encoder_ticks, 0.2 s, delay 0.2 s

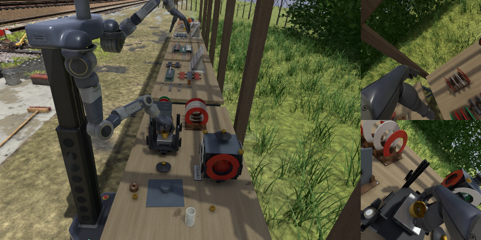R joints -10 10 -47 86 -22 -70 55, 396 62 108, -1 1 -100, 99 10 -1, 41, tips 14 18 124, 24 74 125, 6 73 125, -10 43 56, -22 42 51. L joints 82 102 -51 68 93 -94 -9, 446 518 617, 0 0 -100, -100 0 0, 96, tips 15 12 123, 21 -106 124, 4 -106 125, -13 -107 122, -28 -104 102. Torso joints 818. Base. Camera 480 -1100 841, 0 87 -48, 100 2 5
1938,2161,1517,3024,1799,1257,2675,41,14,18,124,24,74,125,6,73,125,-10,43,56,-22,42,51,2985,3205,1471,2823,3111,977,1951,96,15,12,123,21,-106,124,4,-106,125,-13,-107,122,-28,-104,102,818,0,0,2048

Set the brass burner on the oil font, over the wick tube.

1676,2339,1627,2818,1817,927,3233,26,17,46,117,22,59,122,6,61,122,-10,44,56,-22,42,51,2985,3204,1471,2824,3111,977,1951,96,15,12,123,21,-106,124,4,-106,125,-13,-107,122,-28,-104,102,819,0,0,2048
